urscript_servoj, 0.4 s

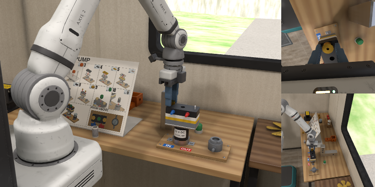R joints 22 27 112 0 41 76, 508 -183 167, -1 0 -100, 99 -14 -1, 34. Torso joints 597. Base. Camera -508 -542 566, 85 40 -33, 43 -90 1
servoj([0.3888, 0.4698, 1.9613, 0.0025, 0.7170, 1.3186])
rq_move(175)
set_torso([0.597])
set_base([0.000, 0.000, 0.0000])

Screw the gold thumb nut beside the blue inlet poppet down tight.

servoj([0.3883, 0.4674, 1.9635, 0.0003, 0.7149, 0.3599])
